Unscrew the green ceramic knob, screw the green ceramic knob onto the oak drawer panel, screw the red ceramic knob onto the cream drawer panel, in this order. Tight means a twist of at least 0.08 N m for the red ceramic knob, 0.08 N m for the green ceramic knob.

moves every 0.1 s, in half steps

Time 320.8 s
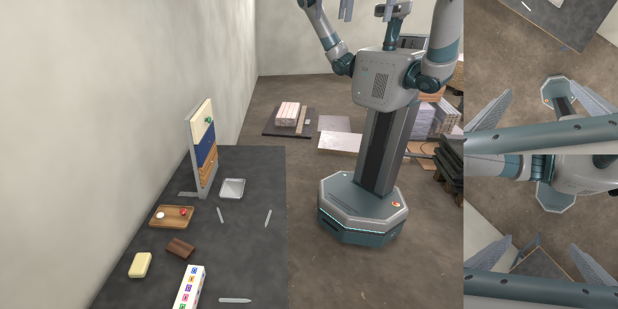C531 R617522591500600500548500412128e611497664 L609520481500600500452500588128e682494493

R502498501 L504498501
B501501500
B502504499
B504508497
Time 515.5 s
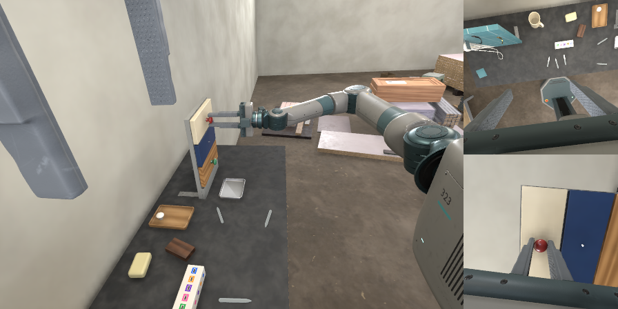C531 R469595482402499518496598483029e618589489 L476520294500600500517500599128e541494258

R502496494362500525500
R502496494362498525500
R502496494361498527500
R502496494361498527500e497500501
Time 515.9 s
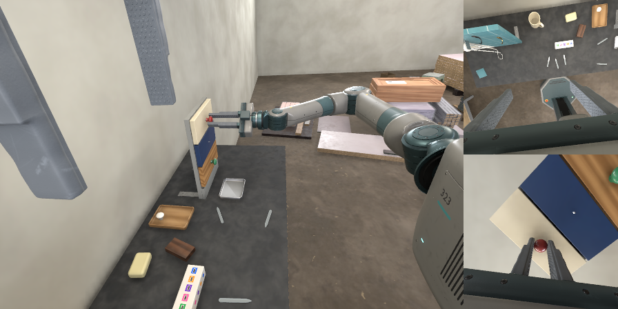C531 R469595482402500519485562423029e618590489 L476520294500600500517500599128e541494258

R502496494361498527500 Le493506508
R502496494361498527500
R501496496361498527500
R501496496362498525500e497502501
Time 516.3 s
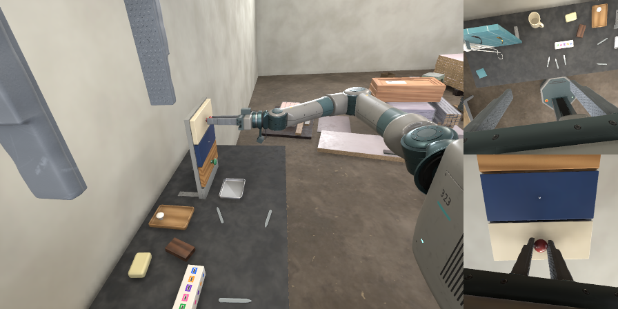C531 R469595482402500519482473405029e618591489 L476520294500600500517500599128e541494258

R501496496368498525500
R501496496408500519500
R501496496451500509500
hold
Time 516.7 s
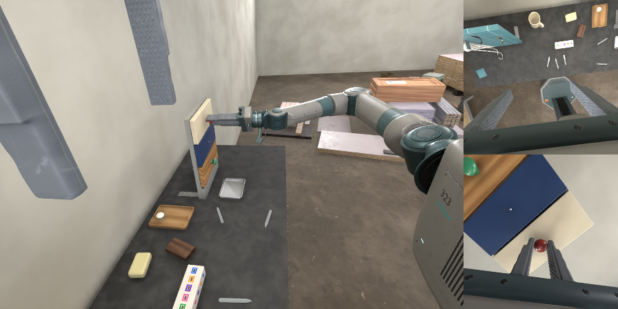C531 R469595482402500518488423438029e618591489 L476520294500600500517500599128e541494258

hold
hold
hold
R503496499504500499514
R503496499515500499508
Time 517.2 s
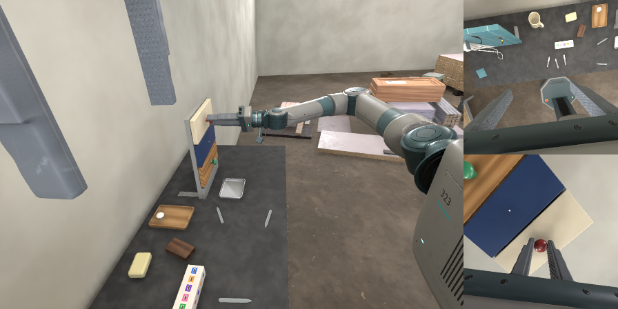C531 R469595482402501518488422439029e618591489 L476520294500600500517500599128e541494258

R503496499551500491500
R503498499592500483500
R501498498621500478500
R501498498634500474500
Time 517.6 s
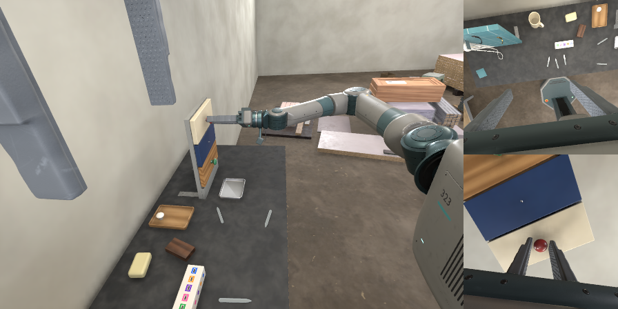C531 R469595482402500518484456412037e618591489 L476520294500600500517500599128e541494258

R501496496638500475500
R503496497638500475500
R503496497638500475500
R503494499638500475500e496490501 Le494502506
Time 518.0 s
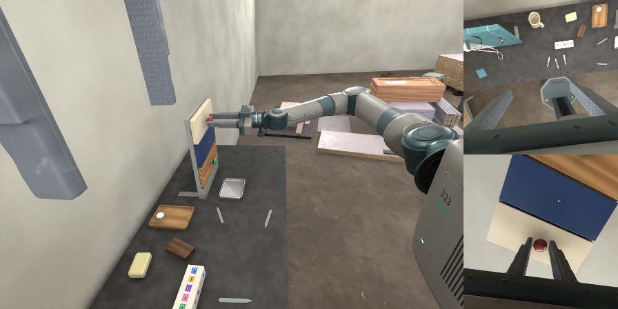C531 R469595482402500518483536408037e618591489 L476520294500600500517500599128e541494258

R501498498637500473500
R501496498638500475500
R503498497639500473500
R503498497638500475500
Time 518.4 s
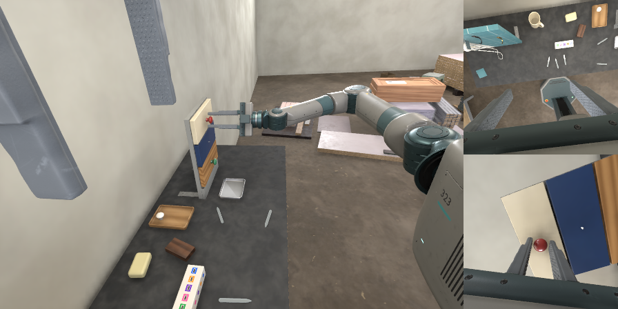C531 R469595482402500518493593464037e618589489 L476520294500600500517500599128e541494258

R503496497638500475500
R501496496638500475500
R501496498638500475500
R501496498638500475500
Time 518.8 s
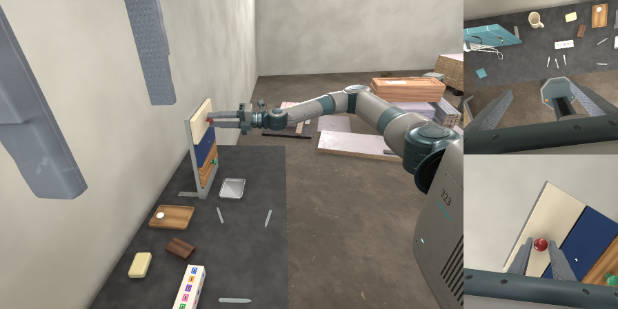C531 R469595482402500518507590543037e618589489 L476520294500600500517500599128e541494258

R501496496638500475500
R503496497638500475500
R503496497638500475500
R503496499638500475500
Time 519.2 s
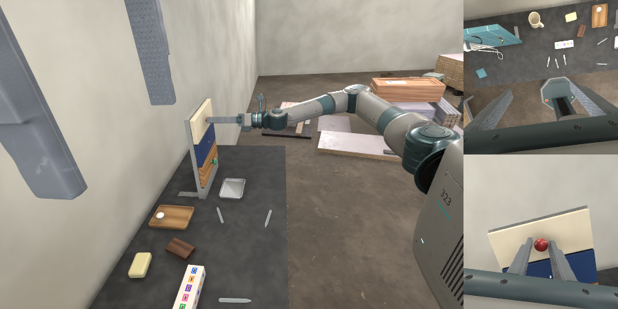C531 R469595482402500518517529594037e618588489 L476520294500600500517500599128e541494258

R501496498638500475500
R501498496638500475500
R501498496637500473500e496490501 Le494502506
R501496496637500473500
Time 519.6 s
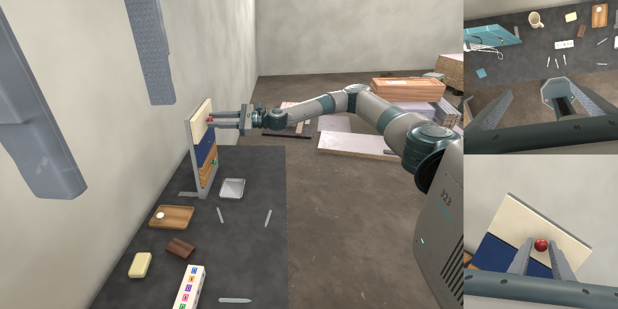C531 R469595482402500517515449585037e618588489 L476520294500600500517500599128e541494258

R503496499638500475500
R503498499632500475500
R503498499594500482500
hold
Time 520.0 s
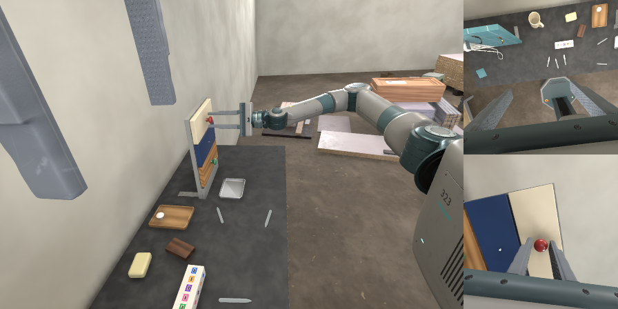C531 R469595482402500518505404527037e618587489 L476520294500600500517500599128e541494258

hold
R501496496504500499494
hold
R501496496500500500494
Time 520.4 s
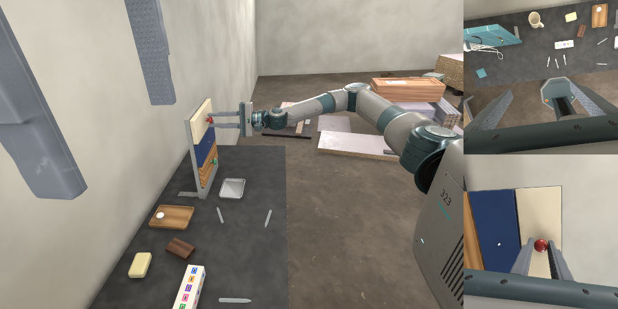C531 R469595482402501518503402520031e618587489 L476520294500600500517500599128e541494258

hold
R503498497493500502500
R503498497455500509500
R503498497410500517494
